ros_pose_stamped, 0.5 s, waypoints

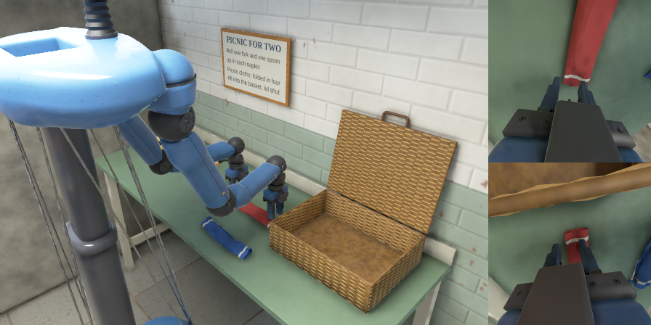R 544 -120 873, 0 0 -100, -100 -2 0, 37. L 544 114 873, 0 0 -100, -100 -3 0, 37. Base. Camera -353 -995 1772, 57 67 -47, 75 -66 -3
right_pose: {position: {x: 0.5443, y: -0.1201, z: 0.8731}, orientation: {x: -0.715, y: 0.700, z: 0.000, w: 0.001}}
right_gripper: {position: 0.0374}
left_pose: {position: {x: 0.5436, y: 0.1145, z: 0.8733}, orientation: {x: 0.716, y: -0.698, z: -0.001, w: 0.001}}
left_gripper: {position: 0.0374}
base: {forward: 0.0000, left: 0.0000, turn_left: 0.000}

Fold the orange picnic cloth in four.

right_pose: {position: {x: 0.5423, y: -0.1104, z: 0.9241}, orientation: {x: -0.791, y: 0.612, z: -0.001, w: 0.002}}
right_gripper: {position: 0.0580}
left_pose: {position: {x: 0.5419, y: 0.1247, z: 0.9243}, orientation: {x: 0.793, y: -0.609, z: 0.000, w: -0.002}}
left_gripper: {position: 0.0574}
base: {forward: 0.0000, left: -0.0001, turn_left: 0.000}
